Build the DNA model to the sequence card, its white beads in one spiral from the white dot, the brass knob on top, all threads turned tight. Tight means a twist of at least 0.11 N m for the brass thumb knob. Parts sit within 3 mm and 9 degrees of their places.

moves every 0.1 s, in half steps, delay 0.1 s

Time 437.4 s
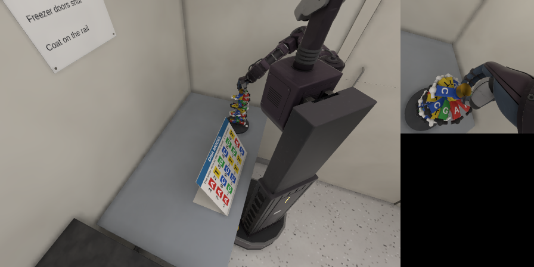C549 R556673481500600500469500595017t504525603i521554604m505554605r492535547l482534543e620603487

R499498496501528498500t518521493i497490497m500488495
Ri497488496m500493497e474484495
R493498496
R491498495500500500500t516519493
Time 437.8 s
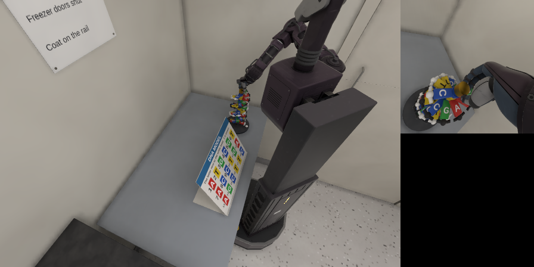C549 R557673481500600500485500599014t507526603i520555605m505550604r492536547l482535543e609593486

hold
hold
hold
hold
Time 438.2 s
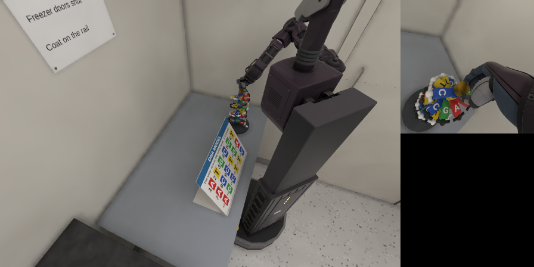C549 R557672481500600501485499599014t509526603i519555605m505549603r492536547l482535543e608592486

Rt510513496i499491497m500497499
Rt502503500i500498500m500499500e494492498
Rt500498500i500502500m500502500
Rt500496500i500504500m500504500
Rt502493500i500507500m500509500r500500501l500500501
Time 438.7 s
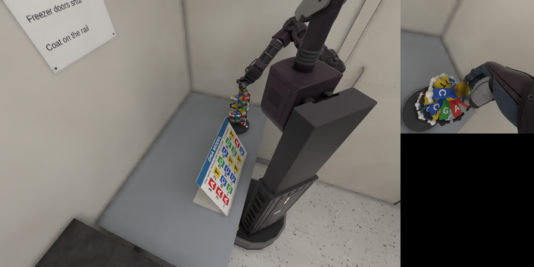C549 R556672481500600501485499599016t507524603i520556605m505550604r492536547l482535543e607591486

Rt507491501i500507501m500513501r500498503l501498502
Rt508492501i500504500m501514501r500499503l501498503
Rt505495501i500502500m501507501r500498505l501498503
Rt502499501m501501501l500499504
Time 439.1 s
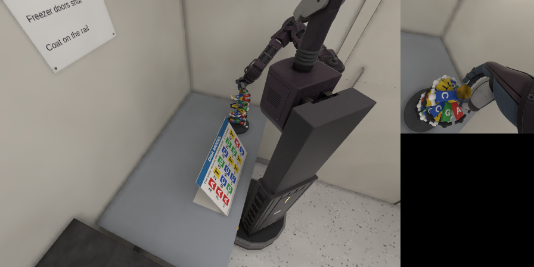C549 R555672481500600500485500599036t511515604i520563606m505563605r492535550l482533545e607591486

Rt500501500r500500503
R497500497500496500500r500500502e496488499
R491500495500484500500r500500502l500500501e493480496
R489500495500470500500l500500501e501480496
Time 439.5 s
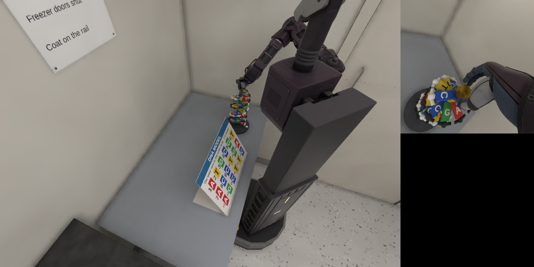C549 R556673481500600500484500599038t513514605i520564605m506564606r492534554l482532549e607591486

R493498496500464500500e521488500
R499498498500460500500e535500502
R501500498500452500500e553508505
R501500498500444500500e567518505
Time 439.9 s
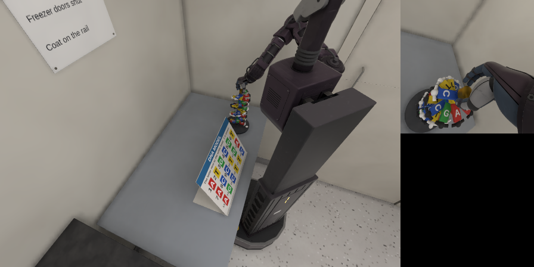C549 R554672480500600500462500593037t513514604i520564605m506564606r492534555l482532549e610588486

R499498498500442500500e572524503
R499498498500446500500e569528499
R498498499500454500500e557520498
R499500498500464500500e540514497
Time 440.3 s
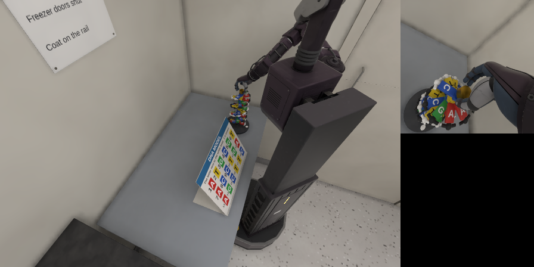C549 R555672480501600500431500572037t513514604i520564605m506564606r492534555l482532549e623592486

R499500498500480500500
hold
hold
R503498497499496502500
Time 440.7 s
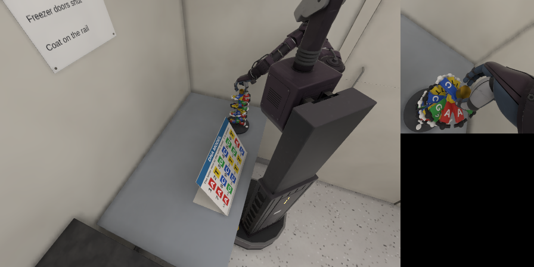C549 R555673480501600500419500559037t513514604i520564605m506564606r492534555l482532549e628594486

R507498496499490502500e524508497
hold
R503500497500496500500
hold
